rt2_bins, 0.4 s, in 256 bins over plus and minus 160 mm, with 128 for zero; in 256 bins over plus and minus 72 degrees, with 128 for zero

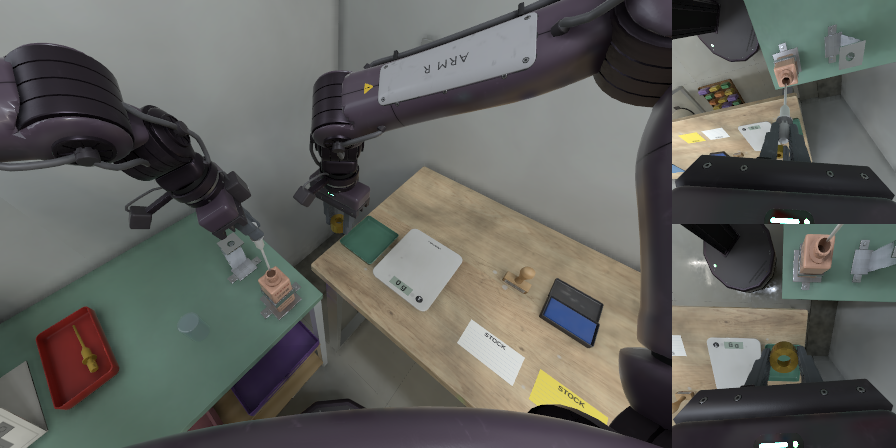R 496 -39 210, 0 0 -100, 66 75 0, 36. L 435 121 281, 13 -32 -94, 93 38 0, 13. Base. Camera 133 -4 648, 63 -5 -77, -8 -100 0

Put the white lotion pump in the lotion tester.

0 128 128 128 128 128 128 255 128 128 114 128 128 128 254 128 128 128
